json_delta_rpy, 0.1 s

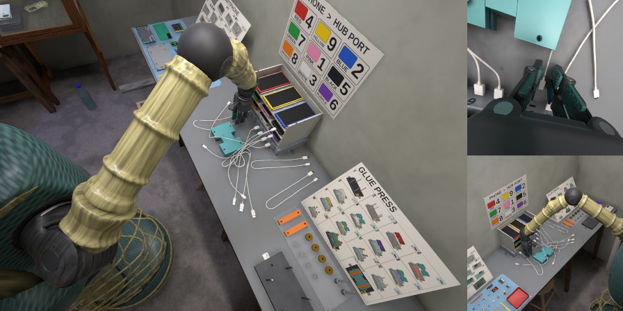R 828 -174 34, -6 2 -100, 44 90 0, 20. Base. Camera 191 -501 943, 44 21 -87, 59 -80 10

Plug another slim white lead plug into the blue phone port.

{"arm": {"position": {"x": 0.0, "y": -0.1, "z": -2.5}}}
